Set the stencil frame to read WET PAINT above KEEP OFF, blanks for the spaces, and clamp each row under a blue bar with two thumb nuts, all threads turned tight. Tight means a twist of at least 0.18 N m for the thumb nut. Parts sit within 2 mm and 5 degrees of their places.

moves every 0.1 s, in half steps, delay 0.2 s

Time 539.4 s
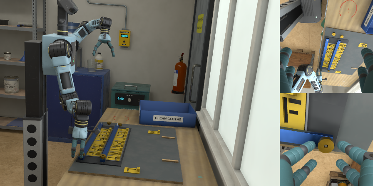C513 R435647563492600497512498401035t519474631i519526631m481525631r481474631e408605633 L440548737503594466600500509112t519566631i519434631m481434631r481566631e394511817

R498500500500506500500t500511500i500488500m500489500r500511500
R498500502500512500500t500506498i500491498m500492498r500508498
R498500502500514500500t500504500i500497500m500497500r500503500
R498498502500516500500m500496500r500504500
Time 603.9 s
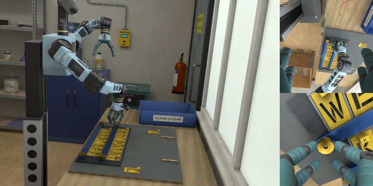C513 R469646678492600503443498418024t519479631i519519631m481519630r481481630e444572608 L440549738503594466600500509112t519566631i519434631m481434631r481566631e394511817

R508500509500592500500t500510497i500487495m500489496r500511496
R514500509500624500500t500518492i500474488m500478489r500522489
R518500508500644500500t500521490i500470484m500475486r500525486
R519500504500654500500t500518493i500473487m500485492r500515492
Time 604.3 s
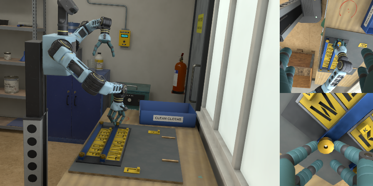C513 R470646679494600506419498442020t518481631i519518631m481511629r481489629e443573608 L440549738503594466600500509112t519566631i519434631m481434631r481566631e394511817

R520498500500658498500t500516494i500475488m500489494r500511494
R519498494500658498500t500515494
R518498490500658498500i500476489m500490495r500510495
R517498486500658498500t500515494i500477489m500491495r500509495
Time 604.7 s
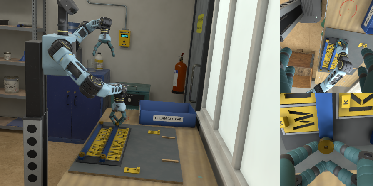C513 R474646680500600508403498523019t518482630i519517631m481505626r481494626e440577608 L440549737503594466600500509112t519566631i519434631m481434631r481566631e394511817

R513498483500660498500t500514495
R510498479500660498500i500477490r500509496
R505498476500660498500
R499500476500658500500
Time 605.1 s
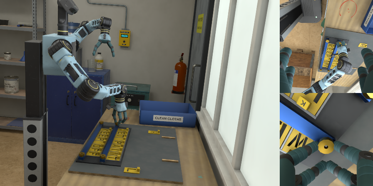C513 R477646677507600505456499590019t518482630i519517631m481506626r481494626e436582608 L440548737503594466600500509112t519566631i519434631m481434631r481566631e394511817

R495500477500658500500e476528513
R491498477500658500500t500514495i500478490m500492496r500508496
R486498481500658498500
R482498483500658498500
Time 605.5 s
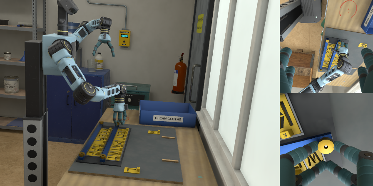C513 R477646673508600498541499591019t518482630i519517631m481506626r481494627e432587610 L440548738503594466600500509112t519566631i519434631m481434631r481566631e394511817

R479498488500660498500i500479491
R476500493500660500500
R477498497498660500500
R476498501498658500500
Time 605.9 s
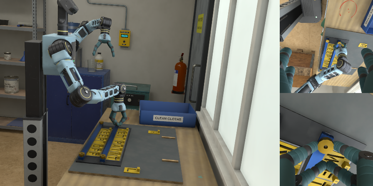C513 R474646671504600493597498526019t518481631i519517631m481506626r481494627e427592613 L440549738503594466600500509112t519566631i519434631m481434631r481566631e394511817

R477498507498658500500
R480500510500658500500t500514495i500480492m500493497r500507497e458534552
R483500516500658498500e459532556
R485498517500658498500e458528562
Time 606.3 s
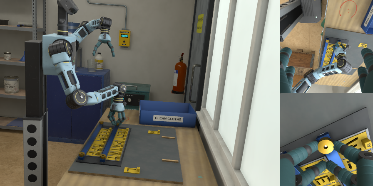C513 R471646672496600493581499442019t518481631i519517631m481506626r481494627e420599620 L440549738503594466600500509112t519566631i519434631m481434631r481566631e394511817

R490498521498658500500e455526569
R496500521500656500500e456520573
R500500518500642500500t500513496i500481492m500494497r500506497e462514570
R501498516500622500500e468510560
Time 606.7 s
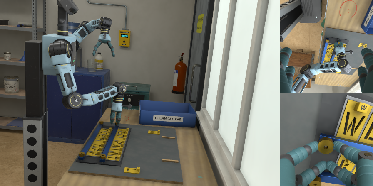C513 R469646675492600498507499400019t518481631i519517631m481506627r481494627e413604630 L440549738503594466600500509112t519566631i519434631m481434631r481566631e394511817

R500500510498582500500t501512496
Ri499482492m500495497r500505497
hold
Rt500511496m500495498r500504498
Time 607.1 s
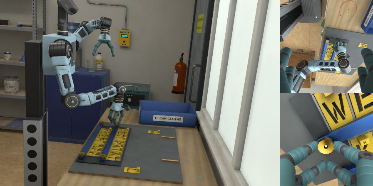C513 R469646677492600504446499416019t519481631i519517631m481506627r481494627e407606640 L440549738503594466600500509112t519566631i519434631m481434631r481566631e394511817

R498498498
Rt499512496r500505498
R498498498500496500500t500506498i500491497m500497499r500503499
R498498498500492500500t501500500i500501500m500500499r500500499
R497498497500488500500t500498500i500502500m500502500r500498500
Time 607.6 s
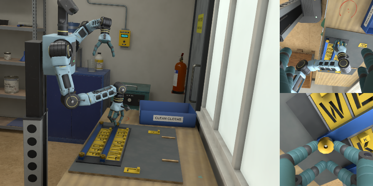C513 R469646678492600503443498418020t519481631i519517631m481506627r481494627e407606641 L440549738503594466600500509112t519566631i519434631m481434631r481566631e394511817

Rt500496500i500504500m500504500r500496500
R497498497502482500500t500492500i500507500m500512502r500489502
R495498495502464500500t500493500m500514503r500486503
R494496491502434500500t500498500i500504500m500513503r500487503
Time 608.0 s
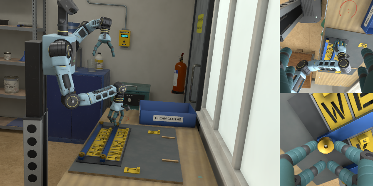C513 R469646677492600503448498415027t519478631i519521631m481509627r481491627e407606640 L440549738503594466600500509112t519566631i519434631m481434631r481566631e394511817

R495494485500400500500m500509502r500491502
R496494480500372500500e539484436
R499496476500358500500m500503501r500497501e544478429
R503498475500352500500t499500500r500498501e546474429
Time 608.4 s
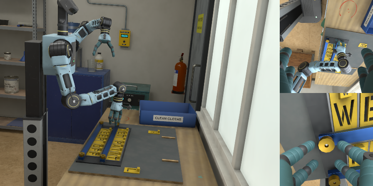C513 R469646676491600500484499401036t519474631i519526631m481523630r481477630e409605636 L440549738503594466600500509112t519566631i519434631m481434631r481566631e394511817

R507500476500352502500e545470433
R510500479500352502500m500501500
R515500483500352502500
R517500486502350502500
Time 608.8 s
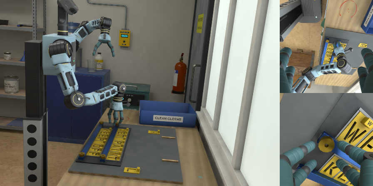C513 R469645672495600493562498421035t518474631i519526631m481525631r481474631e417601625 L440549738503594466600500509112t519566631i519434631m481434631r481566631e394511817

R520500490502350502500
R522498495500350502500
R520498500500352500500
R519498504500352500500
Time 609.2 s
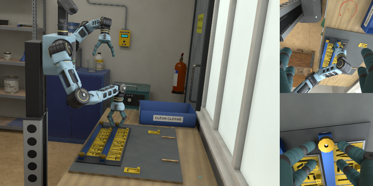C513 R473646671501600491600498493036t518474631i519526631m481526631r481474631e423596617 L440549738503594466600500509112t519566631i519434631m481434631r481566631e394511817

R518500508500350500500
R515500513500350502500
R510500518500350502500
R506498519500350502500
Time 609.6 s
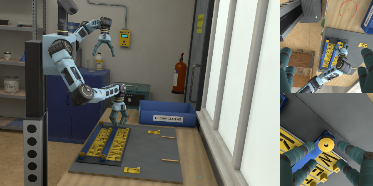C513 R476646672507600494572499569036t518474631i519526631m481526631r481474631e429590611 L440549738503594466600500509112t519566631i519434631m481434631r481566631e394511817

R502498520500350500500
R498498521502350500500
R494498522502350500500
R490500519500352502500
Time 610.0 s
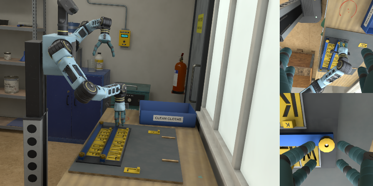C513 R478646675508600501497499600036t518474631i519526631m481526631r481474631e434585609 L440549738503594466600500509112t519566631i519434631m481434631r481566631e394511817

R485498516500352500500
R481498514500350500500
R480498510502350500500
R477498507500350500500
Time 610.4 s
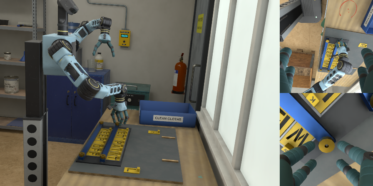C513 R476646679504600507424499565036t518474631i519526631m481526631r481474631e437580608 L440549738503594466600500509112t519566631i519434631m481434631r481566631e394511817

R476498501500350500500
R474500495500350502500
R478502491500350502500
R481502488500358502500
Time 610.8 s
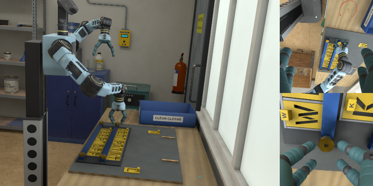C513 R472645680498600508401499486036t518474631i519526631m481526631r481474631e441576608 L440549738503594466600500509112t519566631i519434631m481434631r481566631e394511817

R485504487500374500500
R487502488500404500500
R492502493500442500500
hold
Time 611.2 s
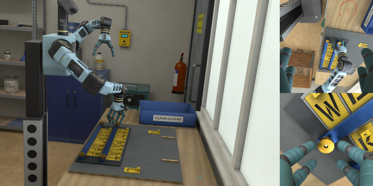C513 R470646678493600504438498422036t518474631i519526631m481526631r481474631e443573608 L440549738503594466600500509112t519566631i519434631m481434631r481566631e394511817

hold
hold
R498498498
Rt500506500i500494500m500494500r500506500
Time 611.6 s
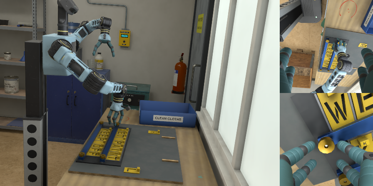C513 R469646677492600502453498412036t518474631i519526631m481526631r481474631e444572608 L440549738503594466600500509112t519566631i519434631m481434631r481566631e394511817

R498498498500506500500t500503499i500497499m500497499r500504499
R500500500500512500500t500510497i500485496m500485496r500516495
R500500500500512500500t500504500i500496500m500496500r500505500
R500500500500514500500i500497501m500498501
R501498504500530500500t500496501i500503501m500499502r500500502e502498500
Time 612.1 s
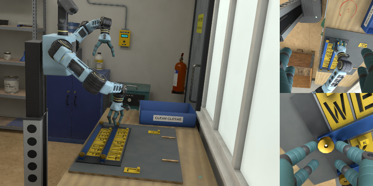C513 R469646677492600503451498413024t518479630i519520630m481520630r481481630e444572608 L440549738503594466600500509112t519566631i519434631m481434631r481566631e394511817

R503500505500556500500t500505498i500492497m500493498r500507498
R508500509500590500500t500514495i500478491m500479491r500521491
R512500510500618498500t500523490i500466482m500470482r500531482
R516498509500636498500m500476485r500524485
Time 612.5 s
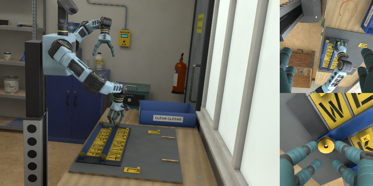C513 R469646678492600504438498422023t518480630i519519631m481515630r481485630e444572608 L440549738503594466600500509112t519566631i519434631m481434631r481566631e394511817

R520498506500646498500i500468484m500481489r500519489
R521498502502648500500t501519492i500470485m500483491r500517490
R522498495502650500500t501518493i500472486m500484492r500516491
R521498491500650498500i500472487m500485492r500515492
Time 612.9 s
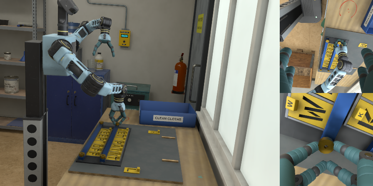C513 R472646680497600507402498480019t518482630i519517630m481506626r481495626e442575608 L440549738503594466600500509112t519566631i519434631m481434631r481566631e394511817

R518498488500650498500t500517494i500473488m500486493r500514493
R515498483500650498500t500516494i500474488m500487493r500513493
R510500481500648500500t500515495i500475489m500488494r500512494
R508500478500648500500t500514495i500477489m500489494r500511494
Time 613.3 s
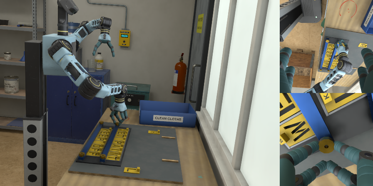C513 R476646679504600508419498559019t519483630i519518631m481506627r481495627e438579608 L440549738503594466600500509112t519566631i519434631m481434631r481566631e394511817

R503500477500648500500t500513495i500478490m500491495r500510495
R497500476500650500500t500512496i500479491m500492496r500508496
R493498477500650498500i500480492
R489498478498650500500m500493496r500507496
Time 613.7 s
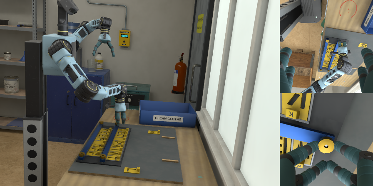C513 R478646676508600503489498599019t519482630i519518631m481506627r481495627e435584609 L440549738503594466600500509112t519566631i519434631m481434631r481566631e394511817

R486500481498650500500t500512496i501481492m500493497e476528520
R482500483500650500500t500511496r500507497
R479500488500650498500i501481493r500506497
R476500493500650498500i501482493m500493497
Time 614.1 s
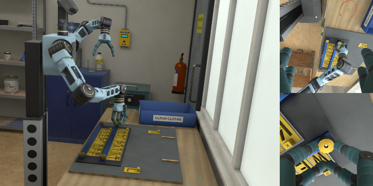C513 R477646672507600496566499575020t519482630i519518631m481506627r481495627e430589611 L440549738503594466600500509112t519566631i519434631m481434631r481566631e394511817

R477500497498648500500i501482493m500494497
R476498501498648500500i501482493
R477500505500648500500
R478500511500650498500
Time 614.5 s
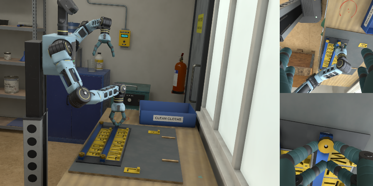C513 R473646671501600492600499501020t519482631i519518631m481506627r481494627e425594615 L440549737503594466600500509112t519566631i519434631m481434631r481566631e394511817

R481500514500650500500e460532552
R483498518498650500500
R488500521498650500500i501482493
R492500522498648500500i501482493
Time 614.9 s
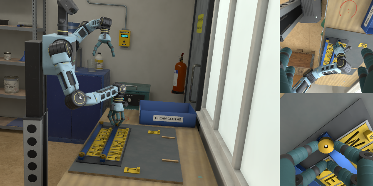C513 R470646672495600494568499427020t519482631i519518631m481506627r481494627e418600623 L440549738503594466600500509112t519566631i519434631m481434631r481566631e394511817

R498500521500646500500i501482493
R502500520500634500500i502482493e466514562
R503500516500614500500i502482493
R502500510498576498500i502482493
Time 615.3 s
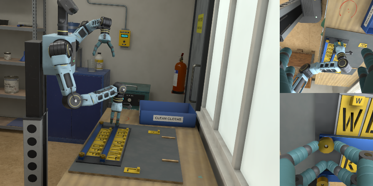C513 R469646675491600500492499400020t519482630i519518631m481506627r481494627e411604633 L440549738503594466600500509112t519566631i519434631m481434631r481566631e394511817

Rt499511496i502482493
Ri502482493
R498498500500504500500i502481492
Ri502481492m500493497
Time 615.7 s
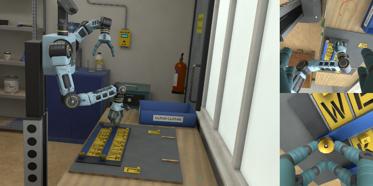C513 R469647678492600504444498417020t519482630i519518631m481506627r481494627e407606640 L440549738503594466600500509112t519566631i519434631m481434631r481566631e394511817

Ri502481492
R498498498500496500500t500506498i501490496m500497498r500503498
R498498498500490500500t501500500i500500501m500501500r500501500
R498498498500488500500t500498500i500502500m500502500r500498500
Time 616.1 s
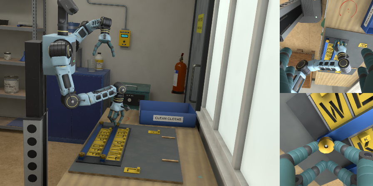C513 R469646678492600504443498418020t518482630i519518631m481506627r481494627e407606640 L440549738503594466600500509112t519566631i519434631m481434631r481566631e394511817

Rt500496500i500504500m500504500r500496500
R497498497500482500500t500492500i500507499m500512501r500487501
R494498493502464500500t500494501i500507500m500514503r500485503
R494496489502432500500t500497500i500504500m500513503r500487503
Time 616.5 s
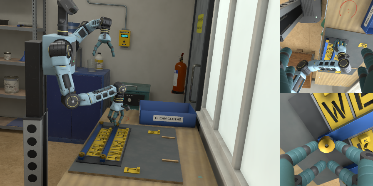C513 R469646678492600503447498415027t518478631i519521631m481510627r481491628e408606640 L440549738503594466600500509112t519566631i519434631m481434631r481566631e394511817

R494496483500398500500i500501500r500491502
R496496480500372500500m500505501e539484436
R499498478500358500500e544478429
R503498475502352500500r500498500e546474429
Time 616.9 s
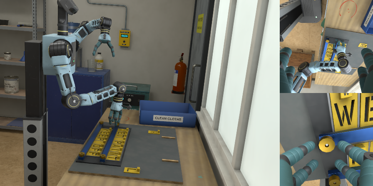C513 R468646676491600500485498401036t518474631i519526631m481523631r481477631e410605636 L440549738503594466600500509112t519566631i519434631m481434631r481566631e394511817

R507498476500350502500e545470433
R511498477500350502500e546466439
R515500483500350502500
R517500486500350502500
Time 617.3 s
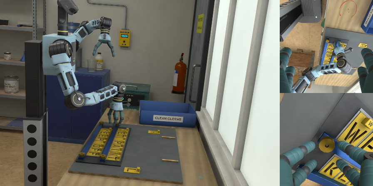C513 R469646673495600493562498422036t518474631i519526631m481525631r481474631e417601625 L440549738503594466600500509112t519566631i519434631m481434631r481566631e394511817

R518500490500350502500
R522498495500348502500
R521498502502348502500
R520498506502350502500
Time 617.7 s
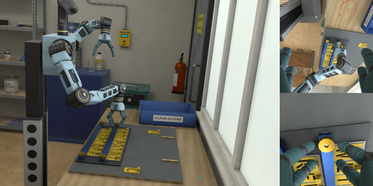C513 R473646671501600491600498494036t518474631i519526631m481525631r481474631e424596616 L440549738503594466600500509112t519566631i519434631m481434631r481566631e394511817

R518498508502350500500
R515500513500350500500
R512500516500348500500
R508498519500348500500
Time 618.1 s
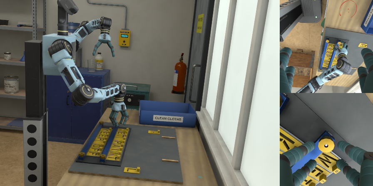C513 R476646672507600495571498571036t518474631i519526631m481525631r481474631e429590611 L440549738503594466600500509112t519566631i519434631m481434631r481566631e394511817

R505498522500348500500
R499498523500350500500m500501500
R492498522500350502500
R488498519500350502500
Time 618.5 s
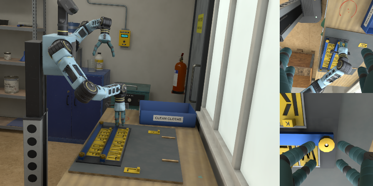C513 R478646676509600502494499600036t518474631i519526631m481525631r481474631e434584609 L440549738503594466600500509112t519566631i519434631m481434631r481566631e394511817

R485498516502348502500
R480500512502348500500
R478502511502348500500
R477504507500358500500
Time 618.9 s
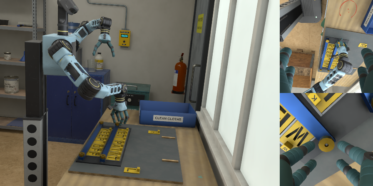C513 R476646679504600507421498562036t518474631i519526631m481526631r481474631e438580608 L440549738503594466600500509112t519566631i519434631m481434631r481566631e394511817

R480504500500372500500
R484502499500402500500
R489500498500440500500
hold
